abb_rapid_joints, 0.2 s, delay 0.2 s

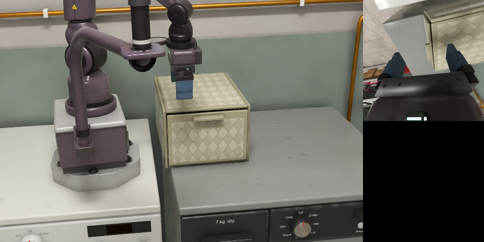R joints 34 -4 8 138 8 48 -26, 219 -85 245, 1 10 -99, 10 99 10, 94. Camera -38 -1232 639, 20 90 -38, 97 -23 -3
MoveAbsJ [33.7,-4.0,7.9,138.4,8.1,47.8,-25.8], vmax, fine, tool0;
g_MoveTo 94.0;

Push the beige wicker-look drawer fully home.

MoveAbsJ [33.9,-4.7,7.8,137.6,6.4,48.9,-24.9], vmax, fine, tool0;
